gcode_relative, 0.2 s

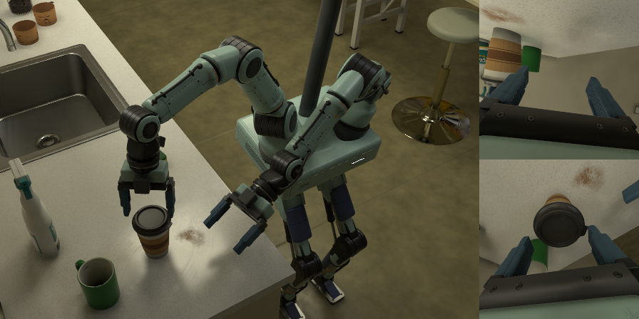R 120 -634 150, 14 -10 -98, 56 83 0, 89. L 223 -499 82, 19 -90 -39, 98 21 0, 94. Camera 935 -874 1088, -62 37 -69, 51 86 -1

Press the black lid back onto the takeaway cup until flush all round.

T1 G91 G1 X-27.5 Y12.3 Z22.2
